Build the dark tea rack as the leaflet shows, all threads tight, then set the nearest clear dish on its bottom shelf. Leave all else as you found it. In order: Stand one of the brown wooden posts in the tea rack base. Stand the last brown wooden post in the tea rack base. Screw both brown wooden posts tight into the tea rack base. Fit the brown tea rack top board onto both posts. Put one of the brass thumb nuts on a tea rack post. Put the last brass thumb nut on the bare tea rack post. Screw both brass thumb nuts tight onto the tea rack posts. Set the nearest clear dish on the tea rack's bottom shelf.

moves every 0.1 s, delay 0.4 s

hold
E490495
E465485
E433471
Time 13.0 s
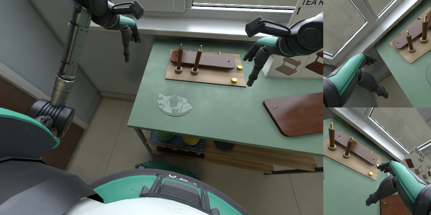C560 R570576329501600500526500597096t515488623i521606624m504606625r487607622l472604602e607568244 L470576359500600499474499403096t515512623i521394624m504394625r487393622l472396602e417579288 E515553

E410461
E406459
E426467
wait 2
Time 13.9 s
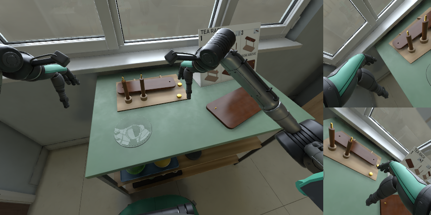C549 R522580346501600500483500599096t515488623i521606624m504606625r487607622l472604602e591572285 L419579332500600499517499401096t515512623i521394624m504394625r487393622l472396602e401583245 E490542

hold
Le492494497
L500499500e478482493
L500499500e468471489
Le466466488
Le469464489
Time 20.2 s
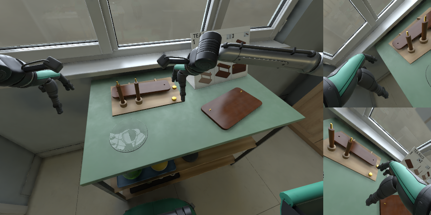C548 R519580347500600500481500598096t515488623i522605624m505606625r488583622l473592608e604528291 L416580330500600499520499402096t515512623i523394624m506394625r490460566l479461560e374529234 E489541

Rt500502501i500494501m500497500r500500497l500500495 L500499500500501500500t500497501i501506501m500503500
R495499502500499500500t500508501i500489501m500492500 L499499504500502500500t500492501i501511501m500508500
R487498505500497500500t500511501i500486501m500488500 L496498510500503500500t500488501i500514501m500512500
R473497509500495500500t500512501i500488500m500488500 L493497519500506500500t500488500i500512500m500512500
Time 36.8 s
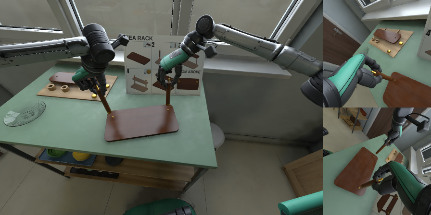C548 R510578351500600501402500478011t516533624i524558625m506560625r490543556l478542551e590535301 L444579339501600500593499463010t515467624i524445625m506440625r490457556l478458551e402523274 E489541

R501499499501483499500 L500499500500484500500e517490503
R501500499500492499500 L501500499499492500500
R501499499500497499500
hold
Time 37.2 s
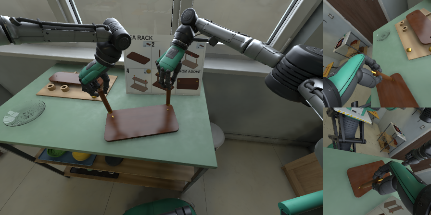C548 R511579350499600499436499423011t516533624i524558625m506560625r490543556l478542551e573535308 L444579339500600500596500528010t515467624i524445625m506440625r490457556l478458551e419512281 E489541

L499500500500500500500
hold
hold
hold
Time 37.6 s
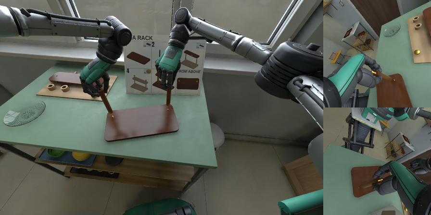C548 R511578350500600500449500414011t516533624i524558625m506560625r490543556l478542551e569535309 L445579339500600500590500543010t515467624i524445625m506440625r490457556l478458551e423510282 E489541

R500503500 L501502499501500500500t500488497
R500507500500500501500 L501506499
R501513501499500502500 L501512499502500501500
R502515501499500502500 L502515499503500502500
R502514501499500502500 L502513499503500502500
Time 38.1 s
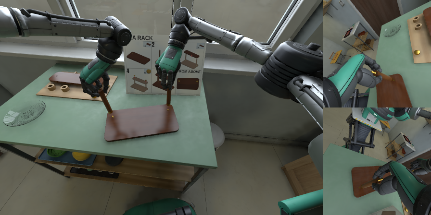C548 R511578350500600500450500414011t516533624i524558625m506560625r490543556l478542551e569535309 L444579339500600499590501543010t515467624i524445625m506440625r490457556l478458551e423510282 E489541

R502509500 L502508499e504500502
R501504500 L501504500
L500501500
R500501500 L500501499
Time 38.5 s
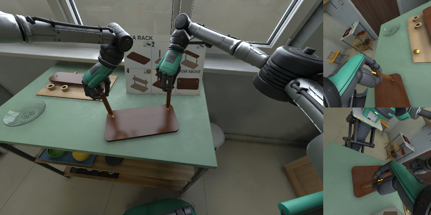C548 R511583350498600499450498413011t516533624i524558625m506560625r490543556l478542551e569537309 L445584339498600502590501543010t514467624i524445625m506439625r490457556l478458551e423512283 E489541

hold
hold
L500499500
R500499499
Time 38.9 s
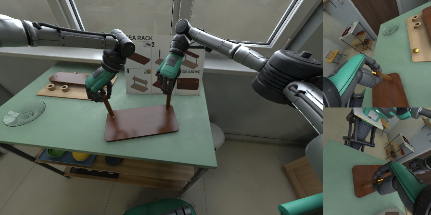C548 R512586351497600499450497414011t516533624i524558625m506560625r490543556l478542551e569538309 L445586339497600504590501543010t514467624i524445625m506439625r490457556l478458551e424512283 E489541

hold
hold
L501499500500500501500
L501499500499500501500
hold
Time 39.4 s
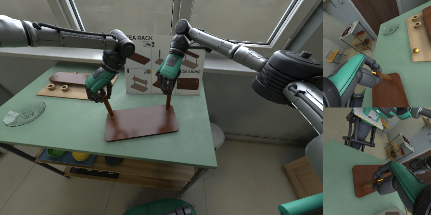C548 R512586351497600499450497413011t516533624i524558625m506560625r490543556l478542551e569539309 L445587339497600504590501543010t514467624i524445625m506439625r490457556l478458551e424512283 E489541

L500499499499500500500
hold
hold
hold
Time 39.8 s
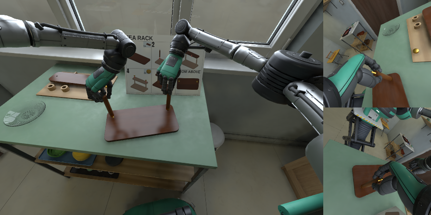C548 R512586351497600499450497413011t516533624i524558625m506560625r490543556l478542551e569539309 L445586339497600503590502543010t514467624i524445625m506439625r490457556l478458551e425512283 E489541

L501500500
R500500499 L502500501
R500501499 L502501501
R500502499 L501502501
R500502499 L500502500
R500502499 L500502500t502488496m500509496
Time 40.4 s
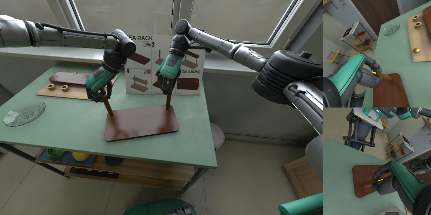C548 R512586351497600499450497413011t516533624i524558625m506560625r490543556l478542551e569539309 L445586339497600502590502543010t514467624i524445625m506439625r490457556l478458551e425512283 E489541

R500502500 L500502500
R500503500 L500502500
L500502500
R500502499t501513496i498492497m499492496 L500502500
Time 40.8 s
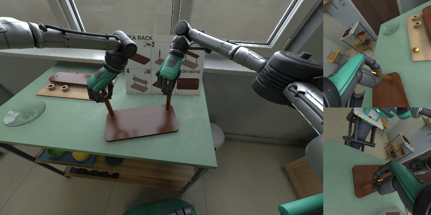C548 R511587350497600499450497413011t516533624i524558625m506560625r490543556l478542551e570539308 L446587339497600502590502543010t514467624i524445625m506439625r490457556l478458551e425513284 E489541

R500502500 L500502500
R500502500 L500502499
R498501499
hold
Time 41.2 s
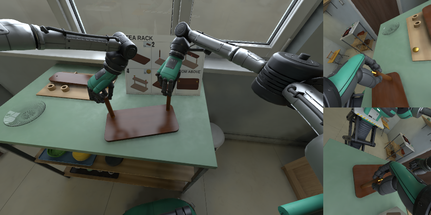C548 R512588350497600499450497414011t516533624i524558625m506560625r490543556l478542551e569539308 L446588339497600502590502543010t515467624i524445625m506440625r490457556l478458551e426514284 E489541

R498501500
hold
hold
R498501500501500499500 L500501500498500498500
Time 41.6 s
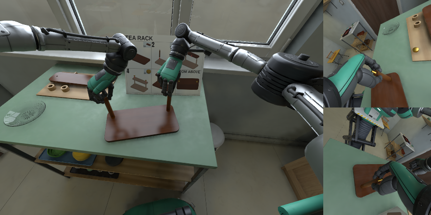C548 R512589351497600499450498413011t516532625i523558625m506558624r490543556l478542551e569540309 L446589340496600502590502543010t515466624i524444625m506439625r490457556l478458551e425514284 E489541

R498500499501502498500 L500501500497502496500
R498500500501512498500 L500500500498512497500
R498500500500524499500t500514496i499493498m500495498 L501500499499524499500
R499500500500539500500 L502500499500540500500
R499500501500551500500e549501481 L503500499500551500500t499489496e476480484
R500500501500558501500 L503500498500558500500
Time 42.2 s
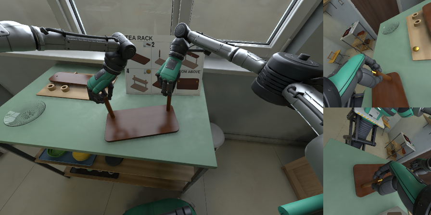C548 R512589350499600500449499414011t516532625i523558625m506558624r490543556l478542551e570540308 L445589340499600500591501543010t515466624i524444625m506439625r490457556l478458551e425514284 E489541

R500500501500559501500t500515495i498494497 L502500498500559500500e465484475
R500500501500556501500 L502500498500557500500
R499500501500553501500e528489481 L502500498500554500500
R499500501500550501500 L501500498500551500500e459507470
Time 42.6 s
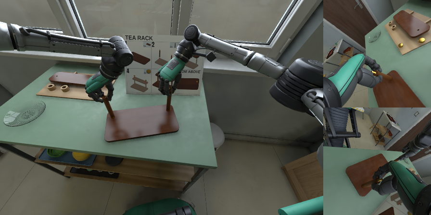C548 R511589351501600500414501448011t516532625i524557625m506558624r490543556l478542551e583541304 L446589339500600500600500494010t516466624i524444625m506439625r490457556l478458551e418509280 E489541

R500500501500548501500 L500500498501549500500
R500500500500548501500 L500500498501548499500e463520470
R500500501500548501500 L499500498500548499500
R500500501500549500500 L498500497500548500500
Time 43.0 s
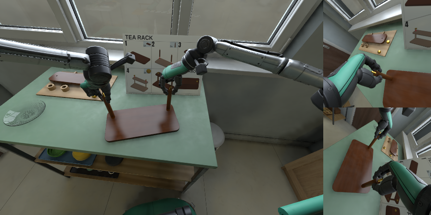C548 R511589351501600500403501525011t515532624i523557625m506558624r490543556l478542551e599538295 L447589339500600499566500425010t515467624i524445625m506440625r490457556l478458551e404505270 E489541

R500500501500546500500 L498500498500546500500
R501500501500542500500 L498500499500542500500
R501500501499539499500 L498500500501539499500e491519495
R501500500499540499500 L497500500501539499500e490534496
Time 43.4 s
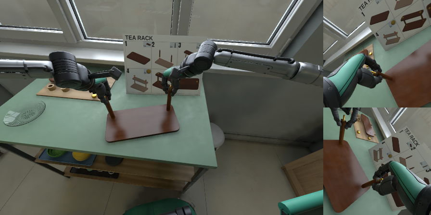C548 R511589351499600500439500580011t514532624i523558625m506559625r490543556l478542551e602535293 L447589338500600499505499400010t515467624i524445625m506440625r490457556l478458551e389511258 E489541

R501500500499541499500 L497500501500540500500e494541502
R501500500499543499500 L496500500500542500500e502541511
R501500500499548500500 L496500500500548500500e511533520
R501501499499554500500e455494517 L496500500499554499500e521522529
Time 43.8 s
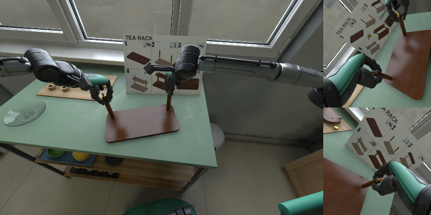C548 R511589351499600500488499599011t514533624i523558625m506559625r490543556l478542551e594536299 L447589338499600499453498412010t515467624i524445625m506440625r490457556l478458551e385516253 E489541

R501501499499558499500e452480515 L497500501499558500500e531513538
R502500499499557498500e453472511 L497500501500558500500
R502500499500548499500e463476506 L498500501500550500500
R501500499500536500500e475483502 L499500500499537500500
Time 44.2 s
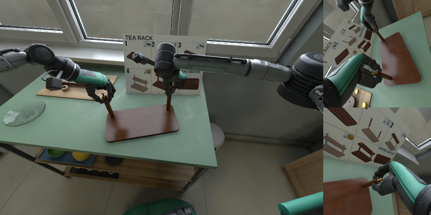C548 R512589351499600500553501585011t515532624i523558625m506559624r490543556l478542551e580538306 L446589338499600500408499460010t515466624i524444625m506439625r490457556l478458551e385531257 E489541

R501500499500521500500 L499500500499521501500
hold
hold
L499500499500500500500
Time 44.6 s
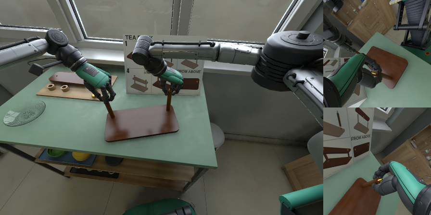C548 R512589351500600500597500524011t515532624i523557624m506558624r490543556l478542551e563529310 L445589338500600501406500535010t515466624i524444625m506439625r490457556l478458551e398534271 E489541

Rt503515496i499494498
Rt502512497i499495499m500496499 Lt500491498i499504499m500507497
R500499499t501505499i500498500m500498500e500496500 L500499501t500497499i500502499m500503499
R500499499500498501500t499500500i500501500m500501500e500492500 L500499503500499501500t500501500i500499500m500499500
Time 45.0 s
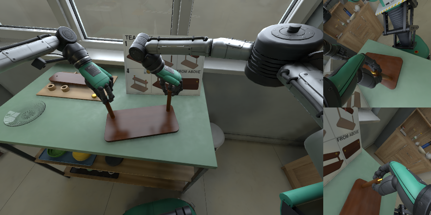C548 R512589351500600500600500505011t514532624i523557624m506558624r490543556l478542551e558527310 L445589338500600500414500552010t514467624i524445625m506439625r490457556l478458551e403535275 E489541

R499499499500489501500t500499500e505484498 L500499503500490500500i500498500m500499500
R500499499501477500500t500498499i500502499m500502499e508477497 L500499502500478500500t500501500i500498500m500498500
R500499499501462500500t500498500i500502500m500502500 L499499500500462500500t500502500i500498500m500498500
R500499499500450500500t500495500i500506500m500506500r500499501l500500501e532482492 L499499498500449500500t500505500i500494500m500495500r500501501l500500501e460496462
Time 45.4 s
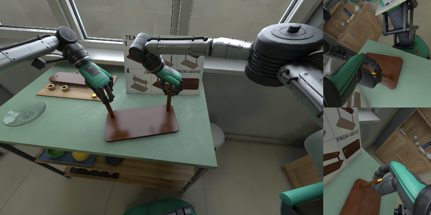C548 R512589351500600500600500505011t515531625i523557625m506559625r490543556l478542551e558527310 L445589338500600500414501552010t514467624i524445625m506439625r490457556l478458551e403535276 E489541

R501499499500443500500t500496500i500506501r500498504l500499504 L500498498501443500500i500490500m500494500r500502504l500502504
R501499499500442500500t500498500i500505501m500505501l501497504 L501498499501442499500t501503500i500489499m500495499l500501503
R501500499500447500500r500499506l501499504 L502499499501447499500i499495500m500498500r500501507l501502505e477485468
R501500500501452500500i500502500 L502499499501452498500m500501500r500501505l501500503
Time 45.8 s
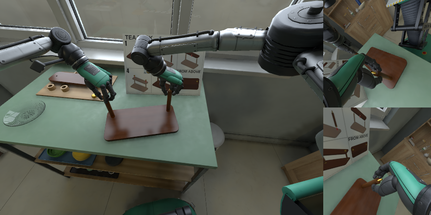C548 R512589350500600500594500534016t515529624i523560624m506561624r490543556l478542551e562519309 L445589339499600499403500525015t514469624i524442626m506436625r490457556l478458551e397534271 E489541

R501499501501456500500r500500502l500500502 L501499499501456499500i500502501r500500504l500500503
R501499501500458500500r500500502l500500502 L501500499500458499500r500500502l500500502
R501499501500458500500r500500502e532504482 L501499499500458500500i500501500r500500502
R502500500500458501500l500500502 L502499499500458500500l501500501
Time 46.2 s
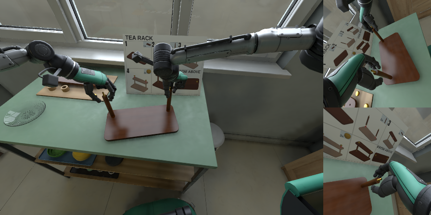C548 R512589350500600499543501591025t514526624i523566626m506567625r490541560l478539555e580516304 L445589339499600499414499450028t515473624i524431625m506430625r490459560l478460555e384531256 E489541

R502500500500458501500r500500502 L502499500501457500500l501500501
R502500501500457501500 L501501500500456500500
R501500502500458501500r500499501l501500501 L500500501500457500500
R501499502500460501500e504506498 L500500501500459500500l500501501
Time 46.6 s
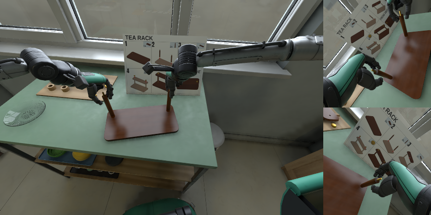C548 R512589350501600500490501600026t515526625i523567625m506567626r490541563l478540557e593518297 L445589339500600499451499413026t515473624i524433626m506432625r490459564l478460558e382525252 E489541

R500499502500461501500 L501500500500460501500
R499499502500459501500e496521507 L501501500499459501500e527497530
R499499501499456501500e489531512 L501500500499456500500
R500500500499453500500 L501500500499452500500
